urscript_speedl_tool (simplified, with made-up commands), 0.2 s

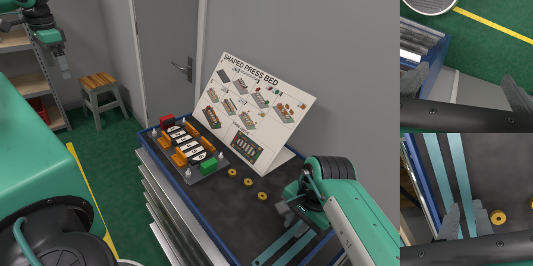R 266 542 283, -1 100 -1, -58 1 82, 22. L -427 318 665, 0 100 0, -73 0 69, 110. Base. Camera 593, 3 64 76, 100 -5 0

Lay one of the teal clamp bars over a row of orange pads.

right: speedl(in_tool([-0.002, -0.003, 0.106, 0.00, 0.00, 0.00]), a=5)
right: rq_move(204)
left: speedl(in_tool([0.000, 0.000, 0.000, 0.00, 0.00, 0.00]), a=5)
left: rq_move(0)
set_base([0.000, 0.000, 0.00])
